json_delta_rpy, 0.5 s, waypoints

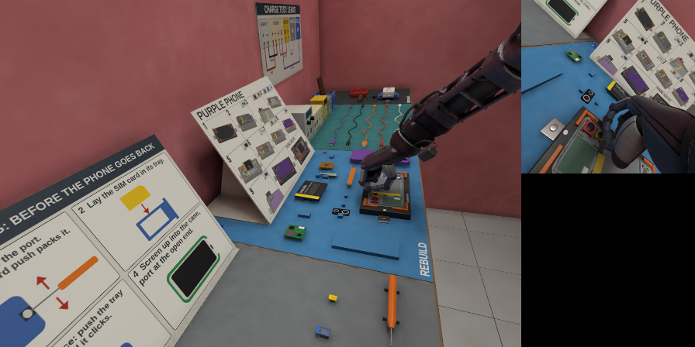R -65 -673 835, 0 0 -100, 75 -66 0, 0, tips 14 32 89, 19 39 90, 5 37 59, -8 34 52, -18 34 47. Base. Camera 309 -186 1201, -19 -87 -45, -95 27 -12

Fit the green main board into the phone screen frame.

{"arm": {"position": {"x": 78.0, "y": 10.9, "z": 8.4}, "rotation": {"roll": 0.2, "pitch": -0.1, "yaw": -32.7}, "grip": 0.35, "thumb": {"thumb_x": -1.9, "thumb_y": -22.4, "thumb_z": 1.3}, "index": {"index_x": -6.1, "index_y": 29.5, "index_z": 2.0}, "middle": {"middle_x": 0.0, "middle_y": 0.0, "middle_z": 3.8}, "ring": {"ring_x": 0.1, "ring_y": -0.3, "ring_z": 3.4}, "little": {"little_x": -0.1, "little_y": -1.2, "little_z": 2.2}}, "base": {"forward": -0.2, "left": -0.2, "turn_left": 0.0}}
